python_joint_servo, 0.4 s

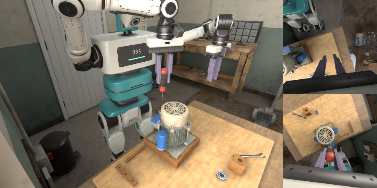R joints 142 12 -113 95 -40 81 91, 369 -17 330, 0 -1 -100, -38 -92 0, 29. L joints 120 61 -100 110 110 -101 50, 400 289 269, 0 0 -100, 0 100 0, 30. Torso joints 390. Base. Camera 808 -420 597, -73 49 -49, 57 82 -2
right.servo_j([2.475, 0.211, -1.967, 1.664, -0.700, 1.418, 1.587])
right.gripper.move(0.029)
left.servo_j([2.098, 1.060, -1.739, 1.925, 1.914, -1.758, 0.871])
left.gripper.move(0.030)
torso.move(0.390)
base.move(0.000, 0.000, 0.000)

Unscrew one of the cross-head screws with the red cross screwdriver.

right.servo_j([2.328, 0.256, -1.795, 1.662, -0.842, 1.520, 0.839])
right.gripper.move(0.000)
left.servo_j([2.098, 1.058, -1.739, 1.923, 1.915, -1.759, 0.871])
